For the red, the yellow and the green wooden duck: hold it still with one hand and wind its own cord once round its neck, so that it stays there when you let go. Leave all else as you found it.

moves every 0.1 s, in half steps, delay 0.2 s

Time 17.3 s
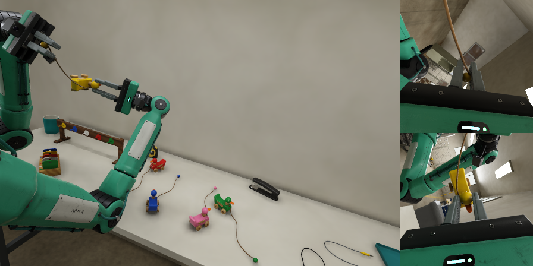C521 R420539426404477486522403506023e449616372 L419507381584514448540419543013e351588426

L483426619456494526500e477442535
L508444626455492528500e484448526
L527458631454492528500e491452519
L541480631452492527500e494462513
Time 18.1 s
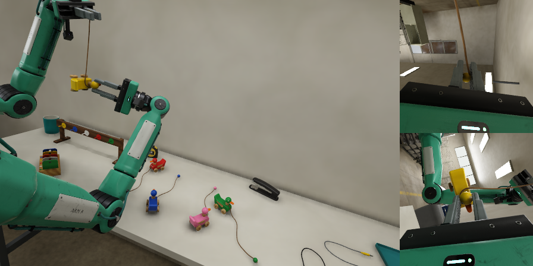C521 R420539426404477486522403506023e449617372 L425490435583513447555488583013e347565436

L555584605451490531500e507502495
L550602588451490531500e507512495
L546618573451490531500e505522495
L539630554451490531500e505538491
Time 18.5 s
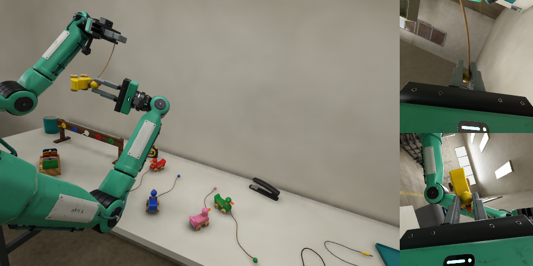C521 R420539426404477486522403506023e449616372 L436507458584513447547532582013e348565436

L531630537453492532500
L516594514466494523500
L504556501480496513500
L499534496489496508500
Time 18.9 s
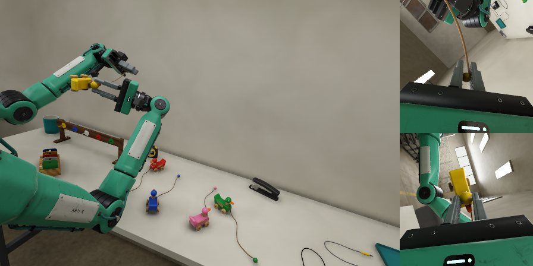C521 R420539427404477486522403506023e449617372 L443532467584513447533566568013e348574433

L499532494489498508500
L499532496489498508500e486512502
L501530494489500506500e452494523
L499532496487500506500e419474541
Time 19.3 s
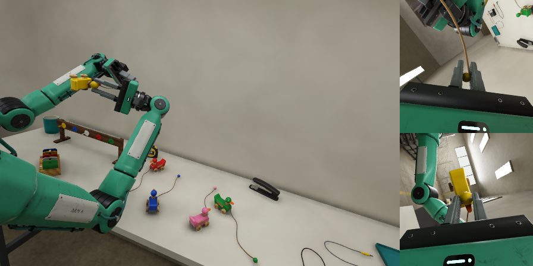C521 R420539426404477486522403506023e449616372 L444540467584514448526574562013e346579433

L494536499487498508500e424472535
L491540493484496510500e427470530
L492548483480496511500e427464530
L489554480478496513500e430462524
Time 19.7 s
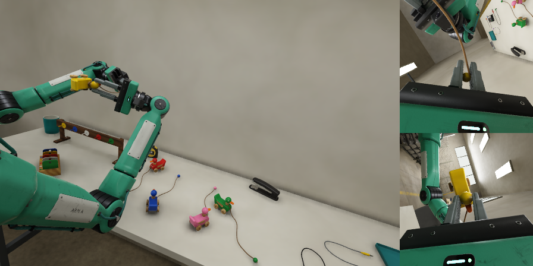C521 R420539427404477486522403506023e449616372 L444548466584513448521581554013e329575440

L487556480478498515500e445466516
L487554478478498515500e458468512
L484566459471496518500e446460512
L478580440462494523500e440452511
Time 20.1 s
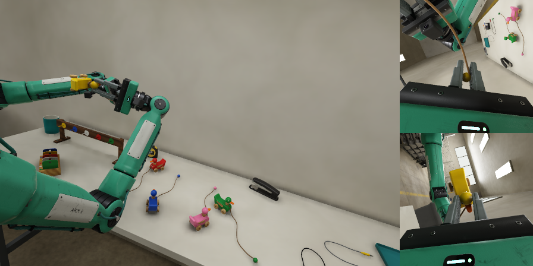C521 R420539427404477486522403506023e449616372 L441560462584513447511591540013e315567445

L469586425455494528500e446442510
L461586405451494533500e450438507
L459574397451492533500e455444502
Re495494503 L460552399455494528500e470450500
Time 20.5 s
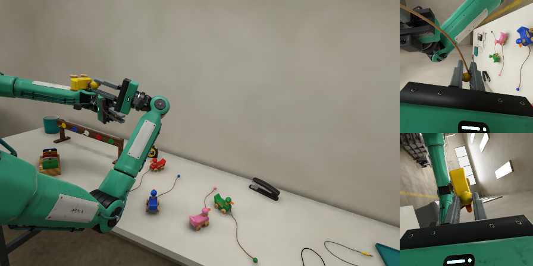C521 R420539427404477486522403506023e449617372 L435579446584513448490599508013e302555447

L466532412464496523500e484456502
Re497502506 L477518438475498517500e492472499
Re497496504 L487504462484498510500e498480500
L495502481
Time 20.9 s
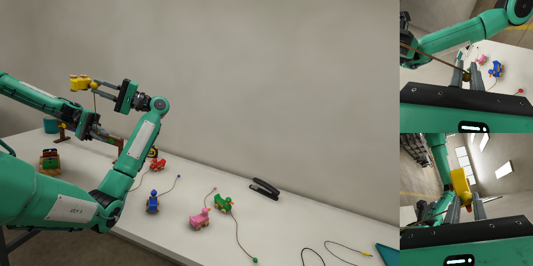C521 R420539426404477486522403506023e448616372 L428587429584514448473594481013e296546447

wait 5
L498498498
hold
hold
hold
hold
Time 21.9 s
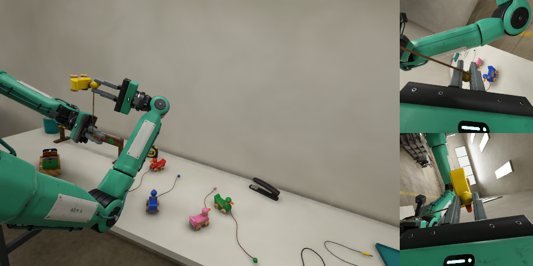C521 R420539427404477486522403506023e448616372 L427587427584514448471593478013e295545447

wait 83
L500498498500500500540
L500498498500500500540
L500498498500500500533
hold
L497498504
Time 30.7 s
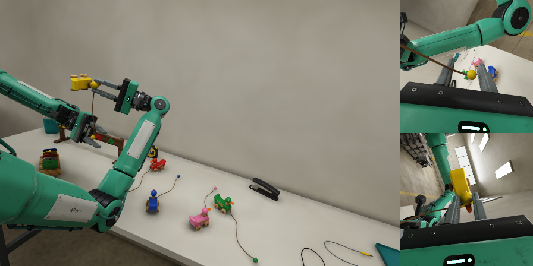C521 R420539427404477486522403506023e448616372 L427587427584513448471593478056e295545447

L490496525e510474499
Re504496503 L473494549e506454499
L443486569e481456495
R500498498 L423482570
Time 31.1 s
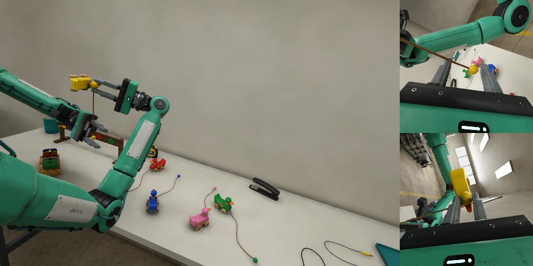C521 R420539427404477486522403506023e448617372 L425587433584513448471593478056e296540447

R505504505501506496500 L423486555
R514508514503512492500 L440490538
R525514522506520489500 L469494516
R532518527508526485500 L494498501504502499500
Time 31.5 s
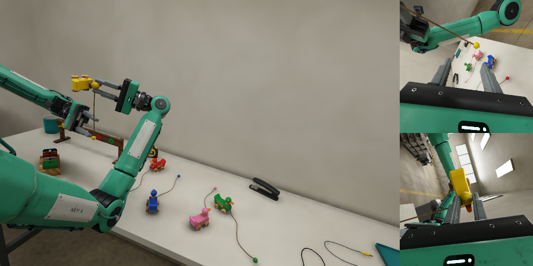C521 R421540428403480490520402504023e450616372 L409584446584513448472593478056e285535445

R536518530509532479500 L503500496518504490500
R538520532508538475500 L501502496533506479505
R539524536506546471500 L495504495549508469500
R543526541505552468500 L493504495560508462504
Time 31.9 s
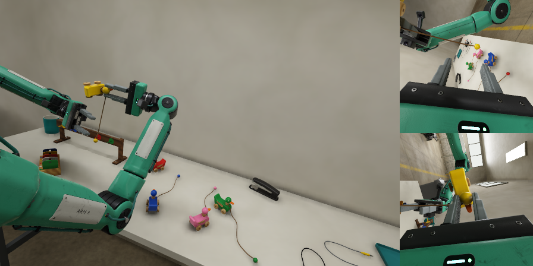C521 R429545435401495512505400496023e459615369 L409584446584514448479597491061e284537445

R546526543501560466500e545500472 L495506495567510459500
R548528545495564465500e541500472 L495506495569510460504
R548528545491568466500e539498471 L495506495569510458500
R548528543486570470500e532496476 L493506495569510458503
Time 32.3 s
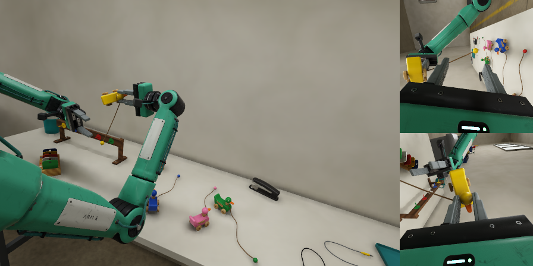C521 R439551445417519552478402499023e469615362 L407586446584514448509592538069e280545444

R547526541481570479500e520496487 L493506495569512458500
R547526541480572487500e508494499 L495506495571512458504
R545528541477574493500e496494514 L495508495569510458500
R543530539476574498500 L495506495569510458504
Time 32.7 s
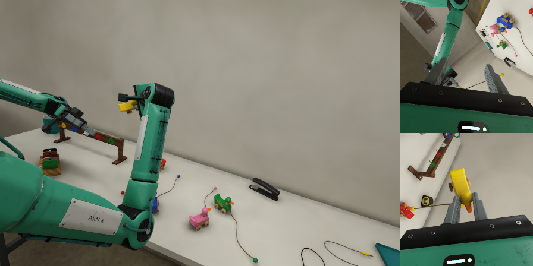C521 R451558456464541584470410531023e474613359 L406588445584514448541546578076e276553443

R543532537477574505500 L493506495569510458500
R543536537479574507500 L493506495569510458503
R539542534481574507500 L495506495569510458500
R538548532480574509500 L494506497571510458504e499532494
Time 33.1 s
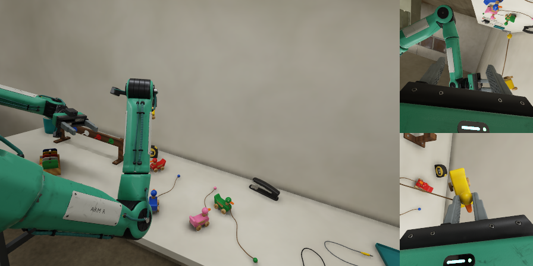C521 R461566465510555583497417555023e469611365 L405590444584514448554486583083e273562441

R536554530484576514500 L495506495569510458500
R532562527488576514500 L495506495569512456504
R525574522494576513500e449496531 L495508495571512456500
R520586515500576512500e450502521 L495506495571510458504
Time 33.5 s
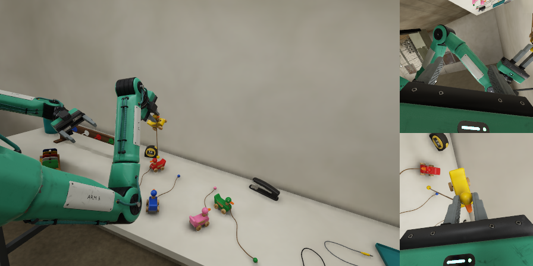C521 R468576471542565564532424556023e459609374 L404591444584513447548437561091e272570439

R521600511505574507500e448510513 L495504493569510458500
R526600500506562503500e457516502 L495504493569510458503
R550584479504540503500e493524481 L497508493569510458500
R573562460504518503500e524530461 L497506493569510458504
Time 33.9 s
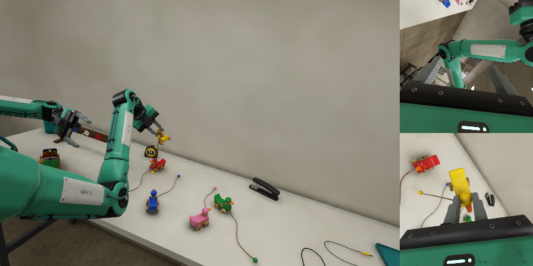C521 R474596474565567536560425529023e449611376 L402593444584513448524404515098e271578436

R588552450e542534450 L499506492571510458500
R588548450e542530448 L497506493571510458504
R586556454501502504500e538528447 L495506495571512458500
R577562461506506515500e527524453 L494506497567510459500
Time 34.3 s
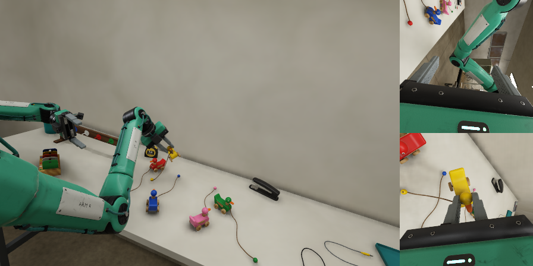C521 R492609464567567532563426523023e457619366 L402595443584514448492408462106e270585433

R565564467517512539500e511520467 L495506495560510462500
R557560472526516558500 L497504495551508469504
R550556473529514567500 L498502498538506475500
R544550474527510565500 L499502496525504483500
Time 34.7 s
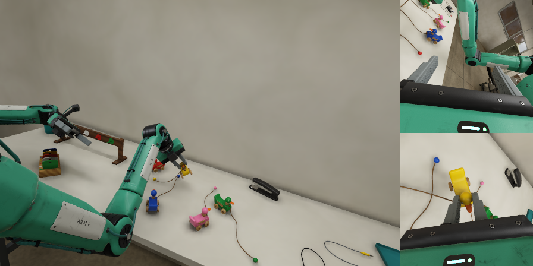C521 R506623457550579536582443510023e460624357 L400597442584514448466439428110e270592430

R540542478523506552500 L499500496
R535534481515502537500e514500490 L498498498502500498500
R529528484508502517500e516500490
R522520487
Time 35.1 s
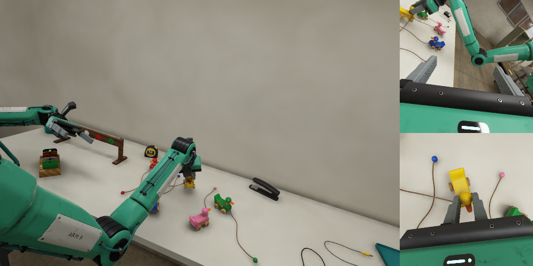C521 R515633453519585548598479499023e460625355 L400597442584513448460451423110e271594429

R514512490500500500500
R509506493
hold
hold
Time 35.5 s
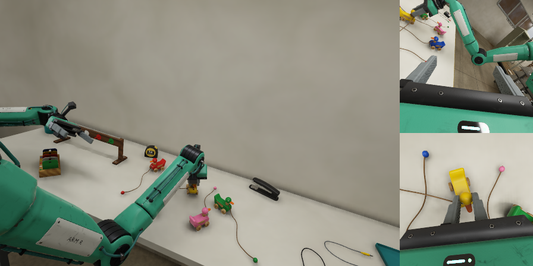C521 R519636451517585549598481498023e461626353 L400597442584513448460451423110e271594429

L500498498
hold
hold
R500498498
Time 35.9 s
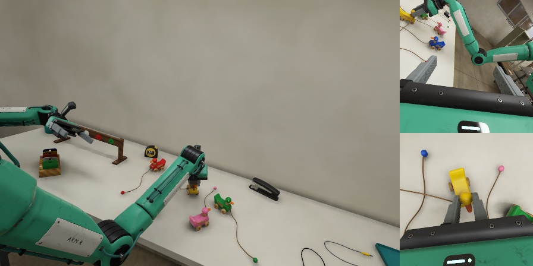C521 R519636451517585549598481498023e461626353 L400597442584513448460450423110e271594429

R500498498500500500519
hold
hold
hold
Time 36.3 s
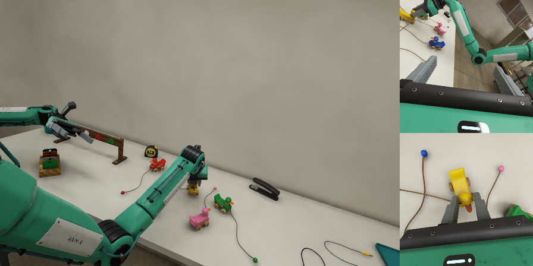C521 R520637451517585549598481498042e461626353 L400597442584513448460450423110e271594429

R499492496
R496472487
R495446479500498500500
R498424469500494500500
R510416459500488498504e535484497
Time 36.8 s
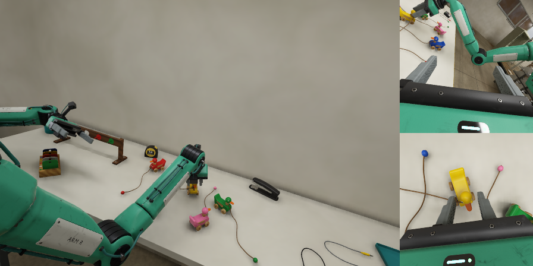C521 R519633449517585549598481498042e462625353 L400597442584513448460450423110e271594429

R536424447500474498500e557478484
R561440440500462498505e572470476
R580458437501456496500
R588476438501452494503
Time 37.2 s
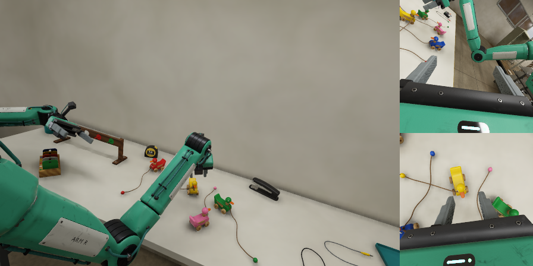C521 R524616440512585551597479512051e473621349 L400597442584513448460450423110e271594429

R592494441501450494500
R589506442501454496500
R580514449501462496500
R567518459501472496500
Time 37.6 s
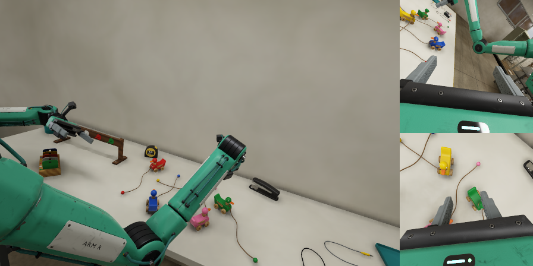C521 R543613427496585553586476546054e489613342 L400597442584513448460450423110e271594429

R547516470500482498500
R529510480500490498503
R514504490
hold
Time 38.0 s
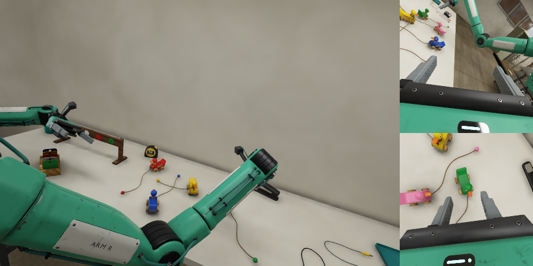C521 R556617419487585551575475561055e496607338 L401597442584513448460450423110e271594429

hold
hold
R496496497500498500500
hold
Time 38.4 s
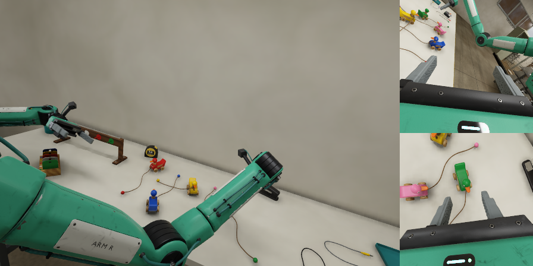C521 R557618419487585551574474562057e496607338 L401597442584513448460450423110e271594429

hold
R498498500
hold
R498500502500502500497
R495512507
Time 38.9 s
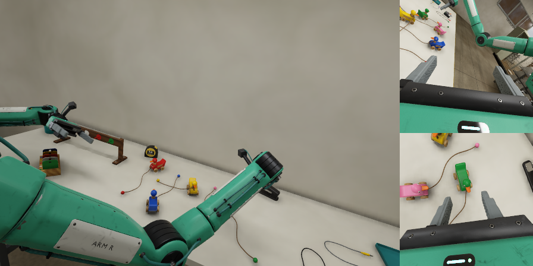C521 R557618419487585551574474562057e496606338 L400597442584513448460450423110e271594429

R494526515
R493538523500500500497
R492546529500502500492
R491552531
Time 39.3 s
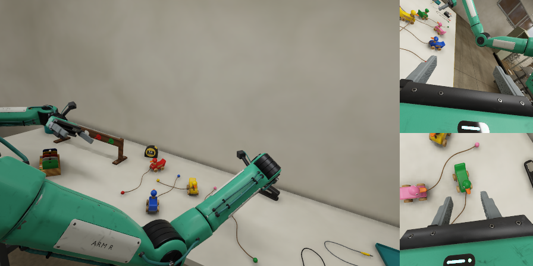C521 R557622421487585551574474562051e495607339 L400597442584513448460450423110e271594429

R489550531500502498497
R490540525
R493530517
R494518511
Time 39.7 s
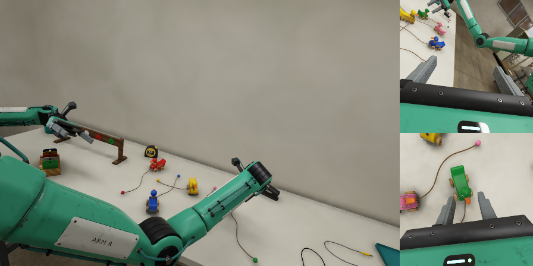C521 R555633428487585551575474561043e492609343 L401597442584513448460450423110e271594429

R495510505
R498502502
hold
hold
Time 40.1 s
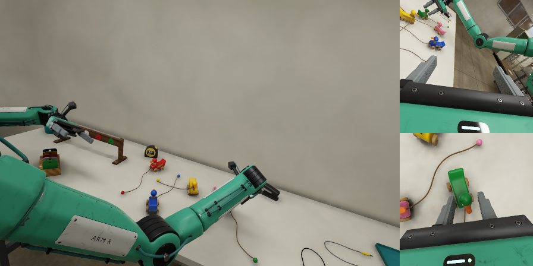C521 R555638431488585551575474561043e491609344 L400597442584513448460450423110e271594429

R498496498500500500460
R498496498500500500460
R498498498500500500472
hold
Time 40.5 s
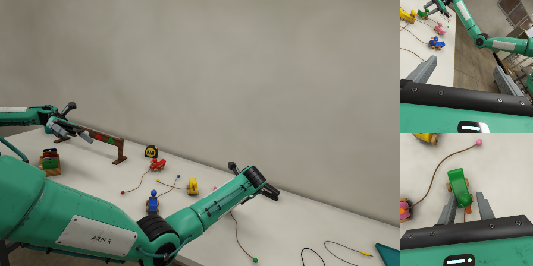C521 R555638431488585551575474561024e491609344 L400597442584513448460450423110e271594429

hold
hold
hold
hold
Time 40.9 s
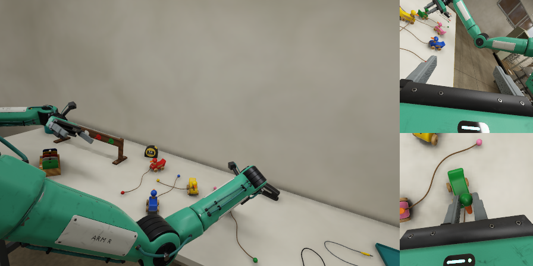C521 R555638431488585551575474561023e491609344 L400597442584513448460450423110e271594429

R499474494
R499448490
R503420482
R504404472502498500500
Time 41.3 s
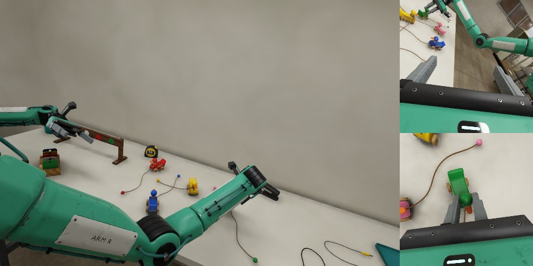C521 R555634430488585551575474561023e492608344 L401597442584513448460450423110e271594429

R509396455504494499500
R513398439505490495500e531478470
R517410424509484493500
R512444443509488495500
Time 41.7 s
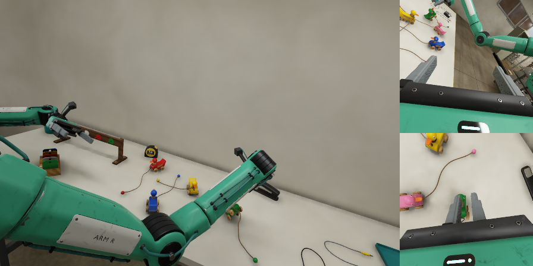C521 R557614423488584552573472562000e497604339 L400597442584513448460450423110e271594429

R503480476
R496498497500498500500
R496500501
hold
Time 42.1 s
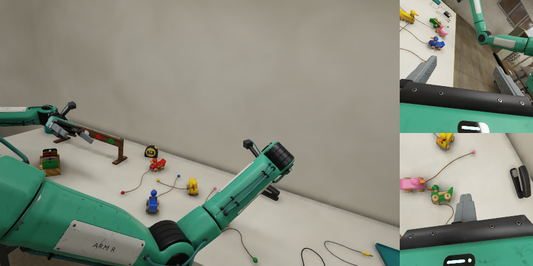C521 R559605413487582555568467565000e499603335 L400597442584513448460450423110e271594429

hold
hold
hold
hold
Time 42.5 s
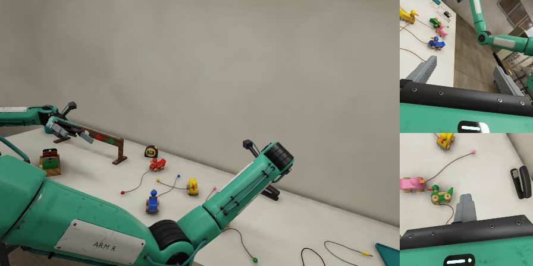C521 R559605414487583555568467566000e499603335 L401597442584513448460450423110e271594429

R488508502491500495510
R477520505481498489530
R469528506474498486500
R469532506466498481521
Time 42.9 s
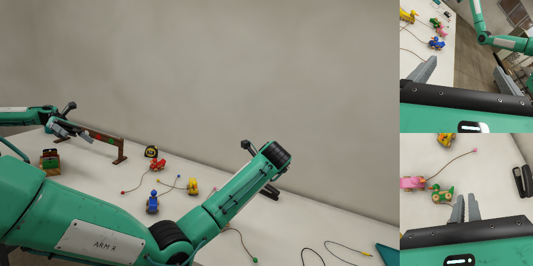C521 R557608414490587549566469569029e499604335 L401597442584513448460450423110e271594429

R469534504461498478500
R469532502459498478521
R471532502459496478500
R476530500459496478519
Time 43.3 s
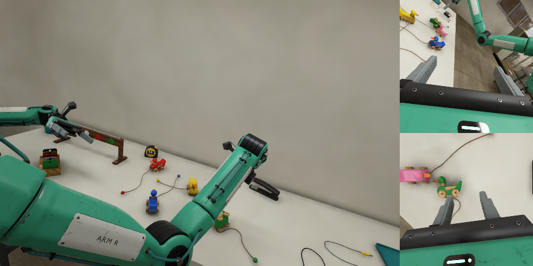C521 R551615416503597522561480576071e498604337 L400597442584513448460450423110e271594429

R474532498459498478500
R474532500459498478512
R476532500462498480500
R476530500468498483500
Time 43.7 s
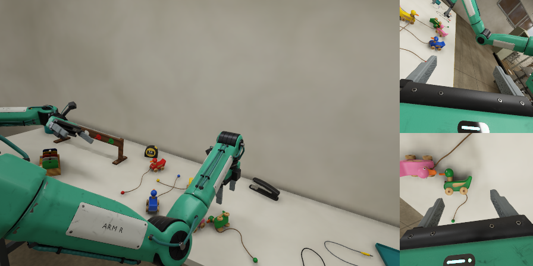C521 R545623416519598492558496581102e497603342 L400597442584513448460450423110e271594429

R480524501475498488500e497490520
R484518502483498491500e504486513
R492508499e503490507
R496502497498500498500
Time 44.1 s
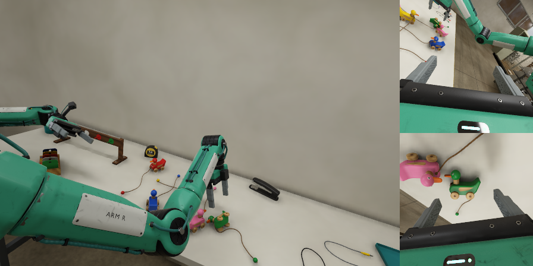C521 R541629417529592473557506582102e496601345 L400597442584513448460450423110e271594429

R498498498500500500500
hold
hold
hold
